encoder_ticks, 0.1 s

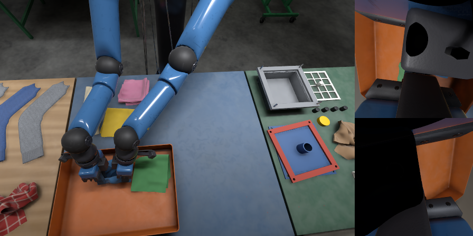R joints 4 33 73 6 -80 -100, 722 -241 35, 45 7 -89, 89 8 46, 7. L joints -32 52 37 -7 -60 -54, 713 -153 33, 46 -17 -87, -89 -8 -45, 5. Torso joints 601. Base. Camera 738 10 704, -39 5 -92, 0 100 6
2098,2421,2883,2118,1142,911,7,1683,2642,2463,1970,1363,1437,5,601,0,0,2048

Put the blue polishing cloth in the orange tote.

2099,2425,2875,2122,1146,910,14,1685,2648,2451,1970,1369,1436,14,601,0,0,2048
